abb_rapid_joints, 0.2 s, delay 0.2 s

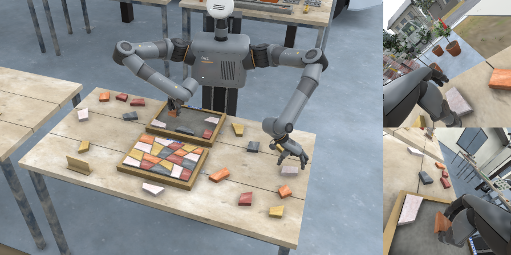R joints 91 73 -104 135 -77 96 30, 248 -205 50, 1 -1 -100, -70 -72 0, 31, tips 17 21 124, 26 69 125, 6 67 125, -13 42 57. L joints 100 74 -119 95 -102 82 -51, 523 377 23, -1 1 -100, -1 -100 -1, 87, tips 16 5 124, 28 -98 125, 6 -98 125, -13 -40 66. Torso joints 608. Base. Camera 1768 129 1190, -77 -12 -63, -16 99 0
T_ROB_R: MoveAbsJ [90.6,72.5,-103.5,135.3,-76.8,95.6,30.3], vmax, fine, tool0;
T_ROB_R: g_MoveTo 30.9;
T_ROB_R: Set_thumb [16.7,20.8,123.6];
T_ROB_R: Set_index [25.5,69.1,124.8];
T_ROB_R: Set_middle [5.6,67.3,124.7];
T_ROB_R: Set_ring [-13.5,41.9,57.0];
T_ROB_L: MoveAbsJ [100.3,74.0,-119.2,94.7,-102.3,81.7,-50.7], vmax, fine, tool0;
T_ROB_L: g_MoveTo 86.8;
T_ROB_L: Set_thumb [16.5,4.9,123.9];
T_ROB_L: Set_index [28.3,-98.5,124.9];
T_ROB_L: Set_middle [5.6,-98.3,124.6];
T_ROB_L: Set_ring [-13.1,-39.9,66.2];
Set_torso [607.7];
Set_base [0.0,0.0,0.0];

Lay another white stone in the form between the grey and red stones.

T_ROB_R: MoveAbsJ [90.9,49.5,-98.4,129.2,-69.0,91.5,45.4], vmax, fine, tool0;
T_ROB_R: g_MoveTo 16.0;
T_ROB_R: Set_thumb [18.4,36.7,120.8];
T_ROB_R: Set_index [24.5,60.2,122.7];
T_ROB_R: Set_middle [5.6,59.8,122.6];
T_ROB_R: Set_ring [-13.2,41.1,57.4];
T_ROB_L: MoveAbsJ [100.9,73.6,-120.3,94.5,-102.1,81.1,-50.4], vmax, fine, tool0;
T_ROB_L: g_MoveTo 86.5;
T_ROB_L: Set_thumb [16.6,3.9,123.8];
T_ROB_L: Set_index [28.0,-98.4,124.9];
T_ROB_L: Set_middle [5.6,-98.5,124.6];
T_ROB_L: Set_ring [-13.3,-39.9,65.5];
